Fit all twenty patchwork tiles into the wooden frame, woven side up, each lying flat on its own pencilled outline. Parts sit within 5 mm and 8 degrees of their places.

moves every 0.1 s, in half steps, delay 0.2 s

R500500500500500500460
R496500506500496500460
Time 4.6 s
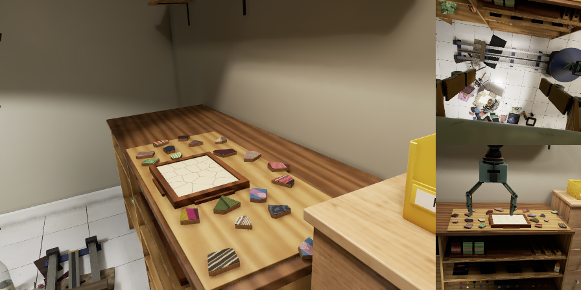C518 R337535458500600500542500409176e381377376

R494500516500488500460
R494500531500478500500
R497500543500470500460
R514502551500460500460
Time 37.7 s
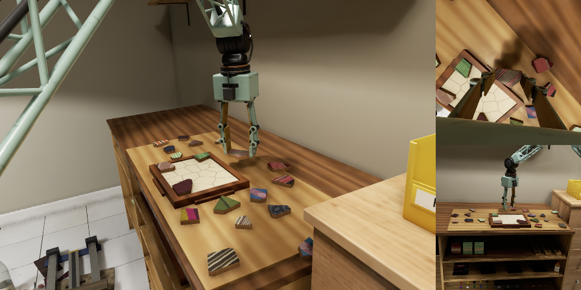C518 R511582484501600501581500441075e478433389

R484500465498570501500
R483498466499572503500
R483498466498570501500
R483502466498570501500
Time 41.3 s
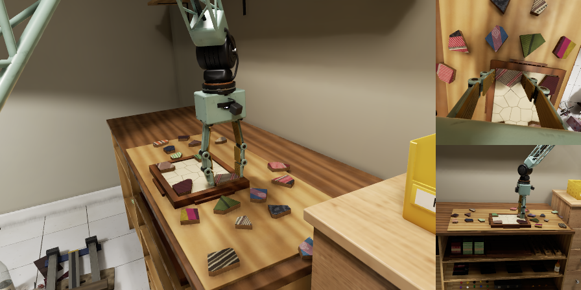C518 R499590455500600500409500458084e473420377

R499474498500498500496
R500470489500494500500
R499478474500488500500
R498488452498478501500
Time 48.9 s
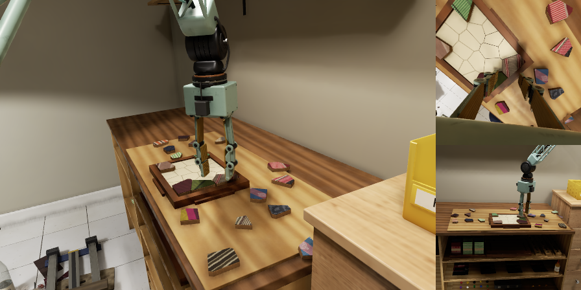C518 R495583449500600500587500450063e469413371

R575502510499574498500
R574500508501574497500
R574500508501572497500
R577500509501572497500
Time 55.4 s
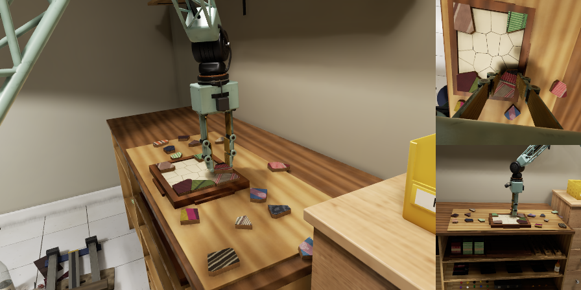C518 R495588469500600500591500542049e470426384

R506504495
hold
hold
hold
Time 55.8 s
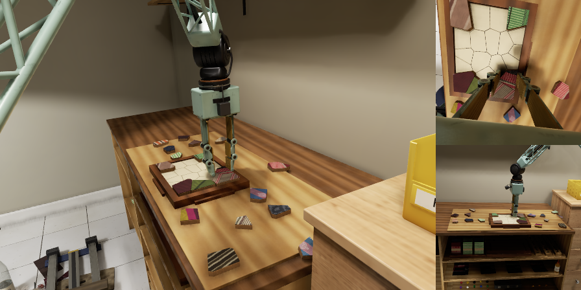C518 R496589468500600500590500543049e471426384

R502500499500500500510
R502500499500500500508
hold
hold
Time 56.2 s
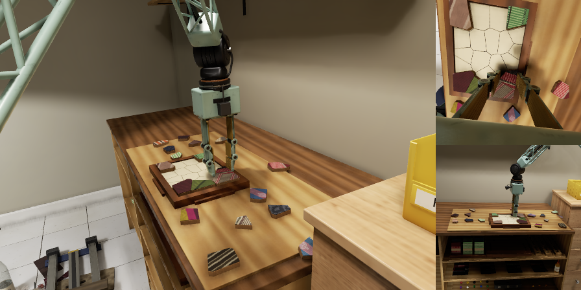C518 R496589468500600500590500543049e471426384

hold
hold
R500494500
R500480500
R500472496500502500516
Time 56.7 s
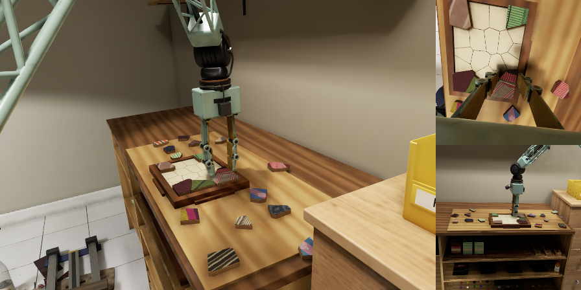C518 R496589468500600500590500543057e471426384

R502472484500504500500
R504482465500506500500
R507490442500508500500
R508498420498510501500
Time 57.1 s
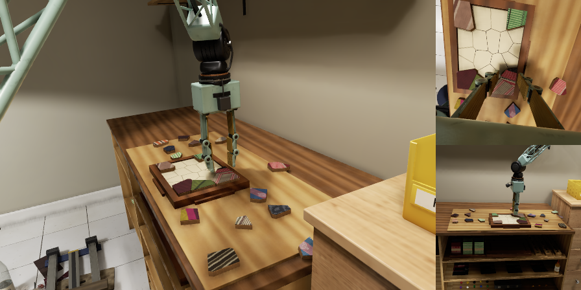C518 R497585467500600500591500541063e470423381

R508500406498510501500
R507500400498510501500
R504500397498512501500
R503498395498512501500
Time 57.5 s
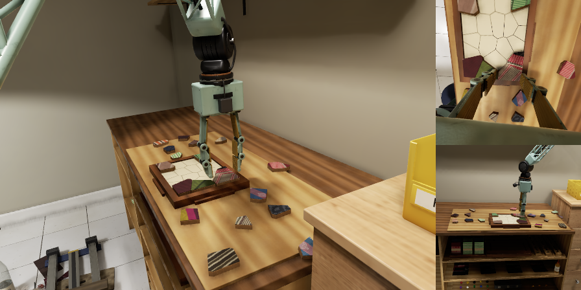C518 R498584452500600501594499535073e471415372

R503498395496510502500
R502500398496510500500
R501500396496512500500
R499500395496512500500
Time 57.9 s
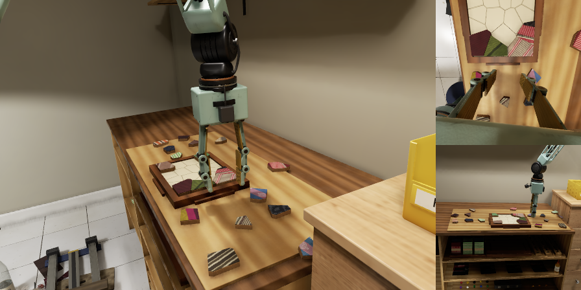C518 R499583430500600502596499528073e472406360

R500500397496510500500
R496500399494510501500
R493498398495510502500
R493502398496510502500
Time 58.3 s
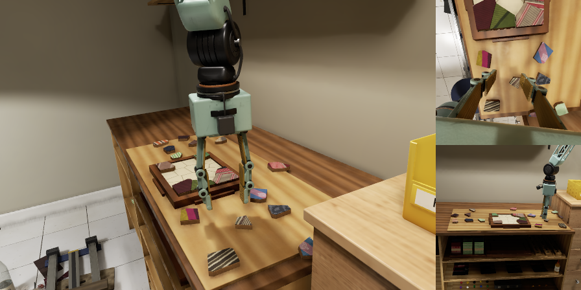C518 R499584408501600502598499520074e472399349

R492506396496512500500
R492512405496512500500
R491516423496508500500
R494520443496506500500
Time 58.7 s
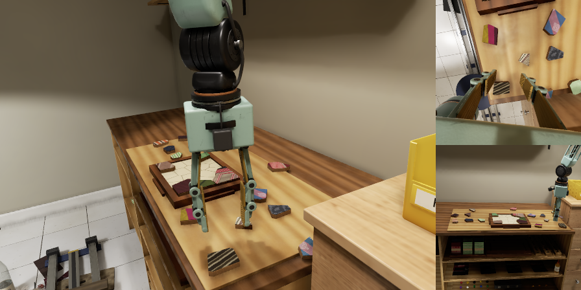C518 R497584386500600502599500512074e472394338

R495522465
R498518481
hold
hold
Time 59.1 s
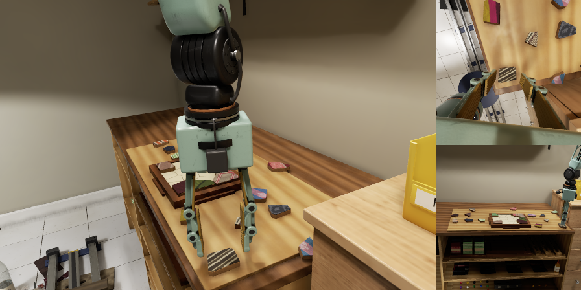C518 R496588374500600502600500507074e474393335

R501500502498502501500
hold
hold
hold
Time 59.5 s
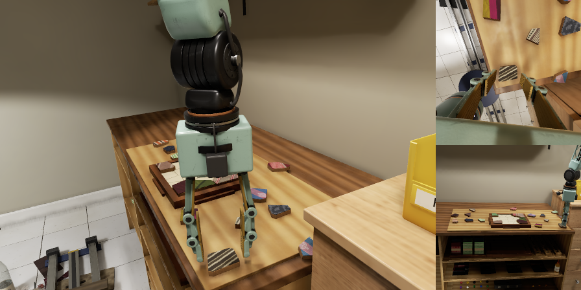C518 R496589373500600500600500506073e475394336

R501510497
R501520497500498500500
R502522499
R500516500
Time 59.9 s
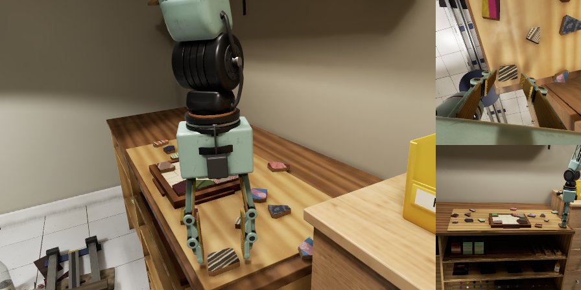C518 R496591372500600500600500507074e476395338

R500508500
R500504500
hold
R500500500500500500460
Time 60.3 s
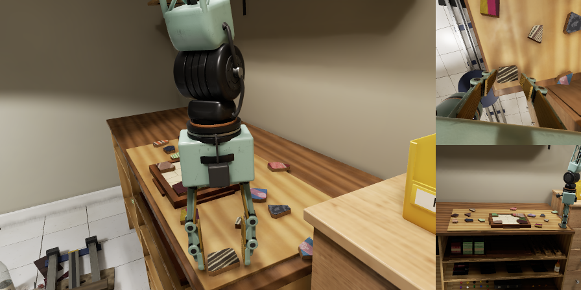C518 R496593372500600500600500507074e478397341

R500500500500500500460
R500500500500500500460
R500500500500500500460
R500500500500500500460
R500502500500500500490
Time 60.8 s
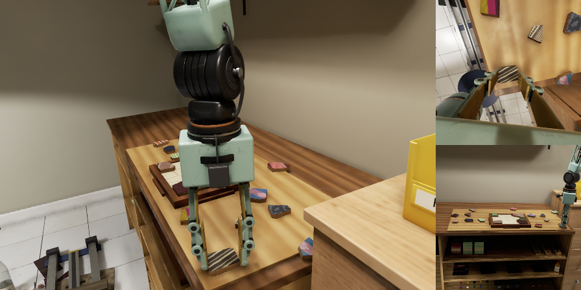C518 R496593372500600500600500507061e478397341

R500498500500500500490
R500486500500500500490
R501470502
R503458512500504500500
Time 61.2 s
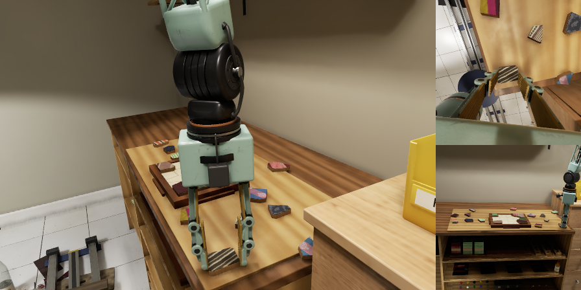C518 R496592372500600500600500507060e477396340

R505458526500508500500
R509466549498514501500
R512476571500518500500
R511486592500520500500
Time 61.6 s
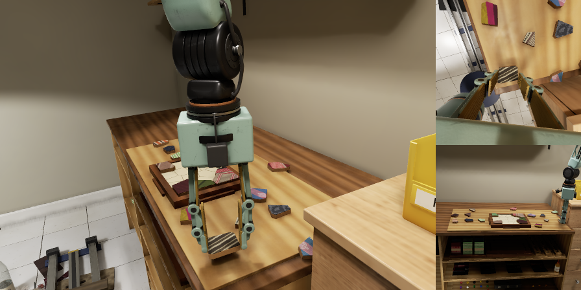C518 R497585376500600500600500503060e473392334

R509492603502520499500
R506496609503520501500
R501500609503520501500
R495500610504520500500
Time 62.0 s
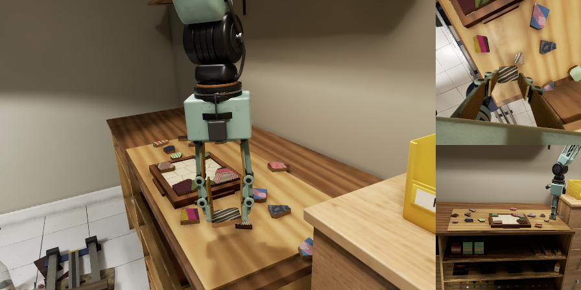C518 R499581398500600498599500486060e472397344

R488502609504520500500
R482500607506520499500
R478502607504520500500
R471502605504520500500
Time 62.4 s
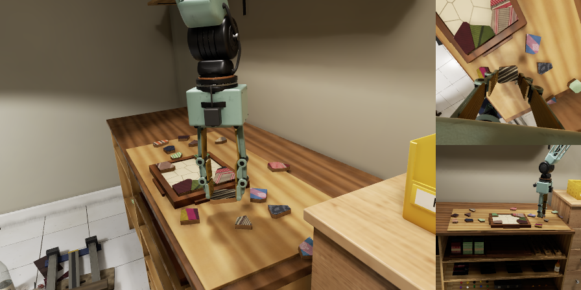C518 R498581418500600498596500473060e471402353

R466502605504520500500
R460500601504520500500
R458502596504520500500
R461506584504516500500
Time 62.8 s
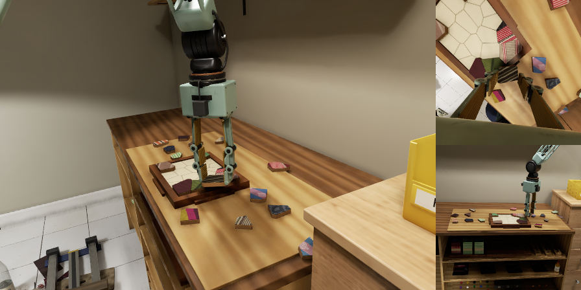C518 R490581443500600498590499457060e466410368

R466512566504514500500
R476514544505510502500
R485514524505506502500
R494508511
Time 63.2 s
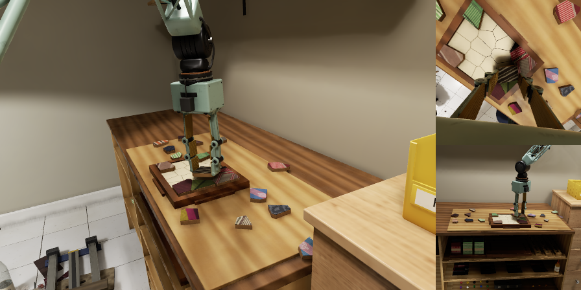C518 R483583457501600498585499448060e463416376

hold
hold
hold
R500502500
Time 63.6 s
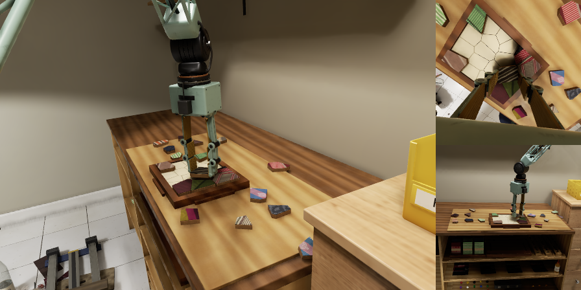C518 R483584459500600500585500447060e463417377

R500508500
R500514500
R502518499
R505514496500494500500
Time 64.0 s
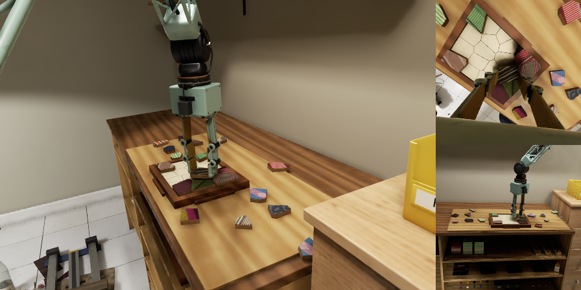C518 R483585459500600500585500447060e463417377

R506508493500488500500
R504502494
hold
hold
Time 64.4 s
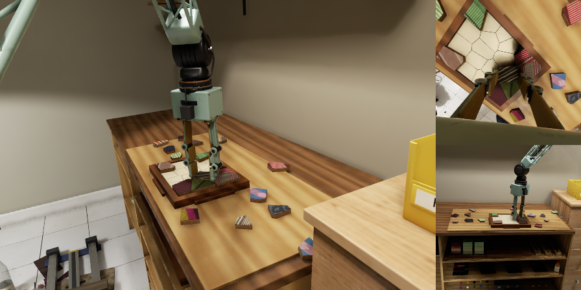C518 R483588458500600500587500451060e463418378

hold
R500500500500500500510
R500500500500500500508
hold
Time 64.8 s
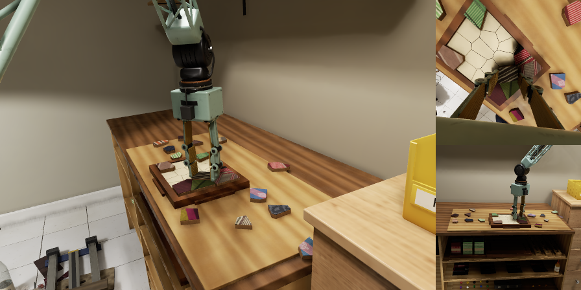C518 R483588458500600500587500451060e463418378

hold
R500492500
R500480500
R500472500
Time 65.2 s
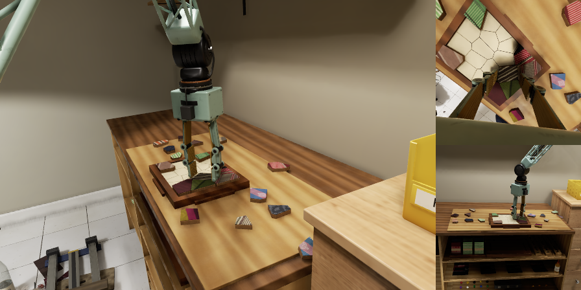C518 R483587458500600500587500451068e463418378

R500474500
R500482500
hold
R500498500
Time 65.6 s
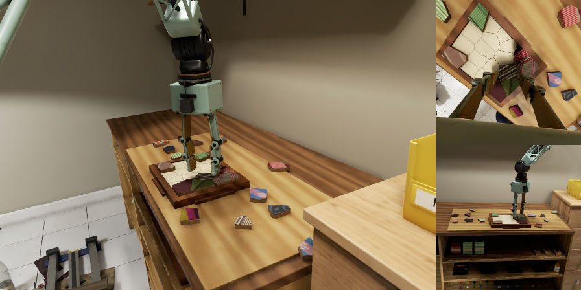C518 R483582458500600500587500451068e463415375

hold
hold
B500502500
B500508500
B500518500
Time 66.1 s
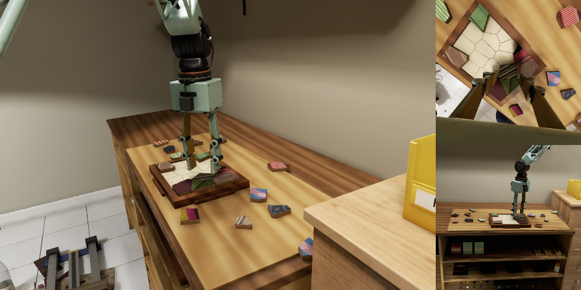C518 R483582458500600500587500451068e463415375

B500528500
B500537499
B500545499
B499552499
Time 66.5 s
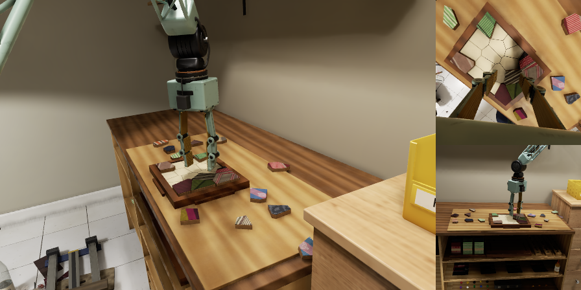C518 R479582467500600500587500451068e458415384

B499558499
R500500500 B500562499
B500565499
B499566499
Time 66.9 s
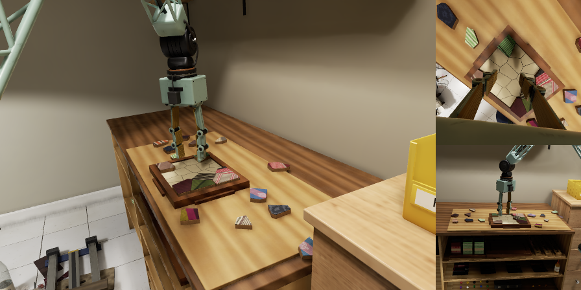C518 R471582485500600500587500451068e451415400

B499567499
B500567499
B500564499
B499560499
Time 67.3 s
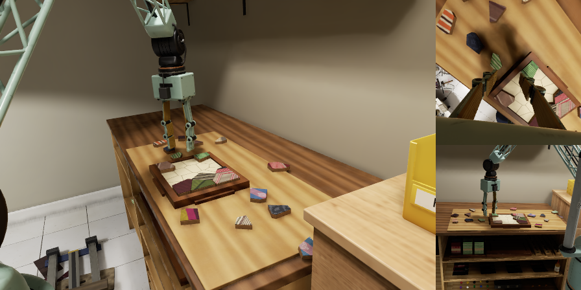C518 R458582514500600500587500451068e437415431

B499554499
B500548499
B500540499
B499532500
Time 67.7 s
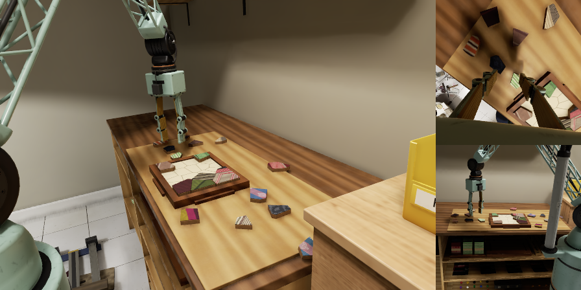C518 R450582533500600500587500451068e429415448

B499523500
B500513500
hold
hold
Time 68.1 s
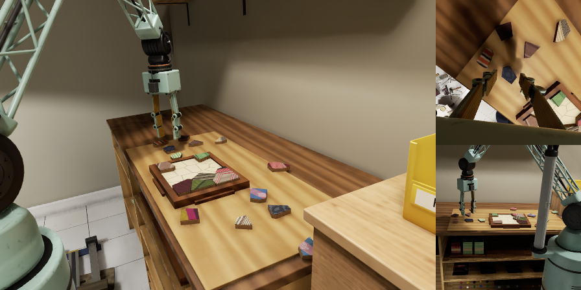C518 R445582544500600500587500450068e423416462

hold
hold
hold
R502502508500514500488
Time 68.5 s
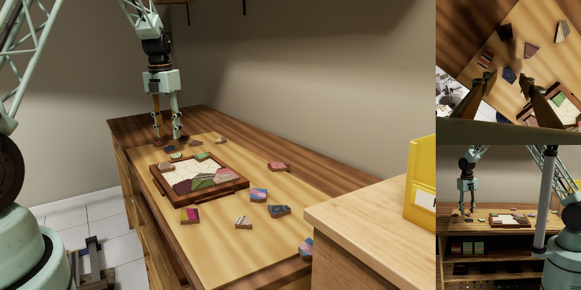C518 R445582544500600500587500450068e423415462

R505504520500530500500
R509508538500548500500
R511510552500562500500
R513508567500570500500
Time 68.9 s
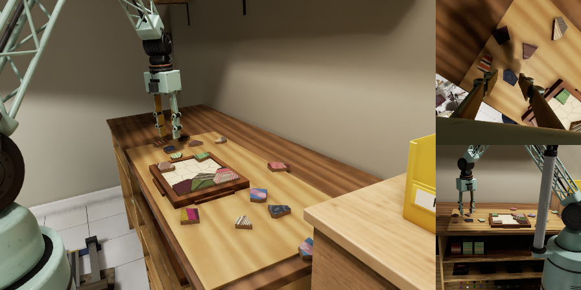C518 R446583548500600500575500434056e424418464

R517504574500572500500
R517504578502572499500
R516508577504570498500
R513514567504564498500
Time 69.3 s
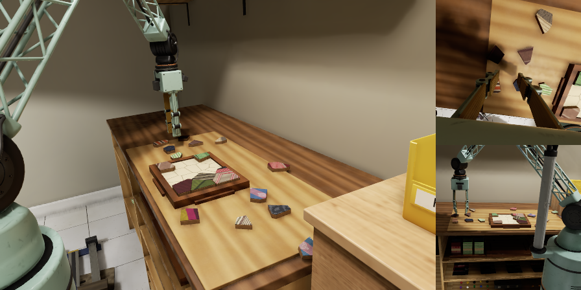C518 R449584563499600498532499405056e426427473

R512520554504552498500
R509522538504536498500
R506522522504520498500
R502512508504508498500
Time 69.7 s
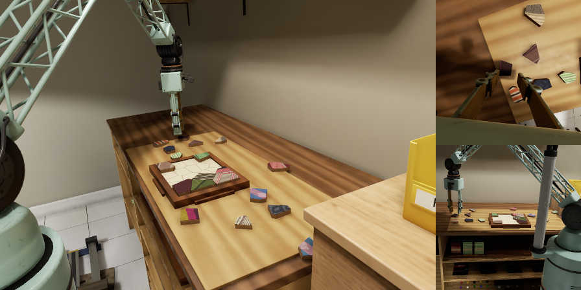C518 R451587575500600498493498400056e427436481

hold
hold
hold
R500512500
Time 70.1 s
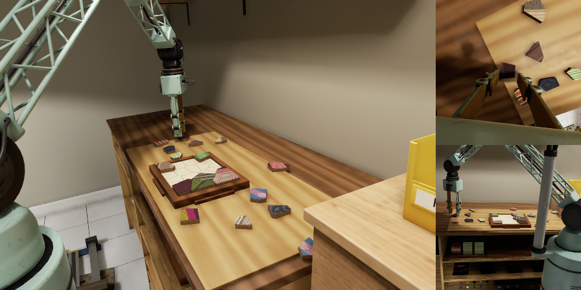C518 R451589576500600499489499401056e427437482

R500524500
R500526500
R500518500
R500508500
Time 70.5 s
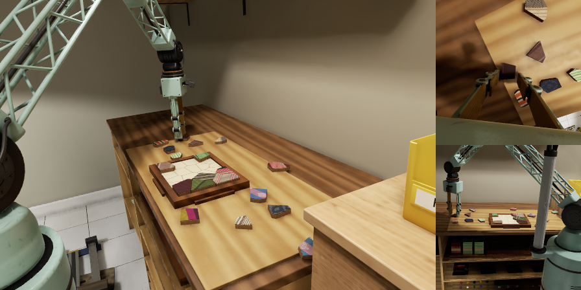C518 R451592576500600499490500401056e428438483

R500506500500502500460
R500500500500502500460
R500500500500500500460
R500500500500500500460
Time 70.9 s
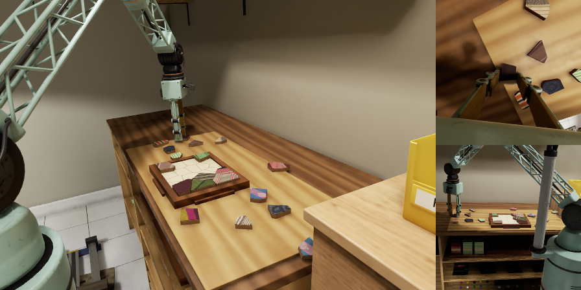C518 R451594576500600500489500401050e428439484

R500500500500500500490
R500500500500500500490
R500498500500500500490
R500486500
R501470497500498500500
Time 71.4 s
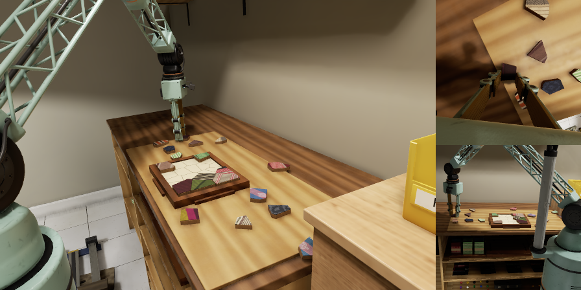C518 R451594576500600500489500401043e428439484

R503458488500488500500
R505456473500476500500
R509464447499460503500
R511472424498446501500
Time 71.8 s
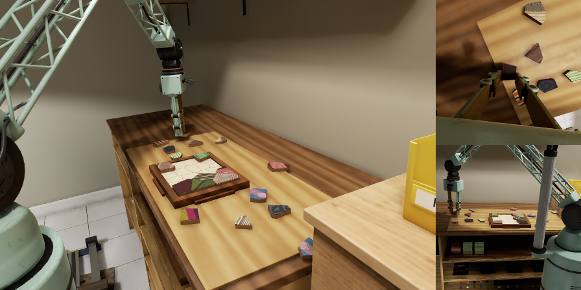C518 R452587573500600500498500400043e427434479

R513484404498440501500
R512488393498440501500
R514494388496438500500
R513496386496438500500
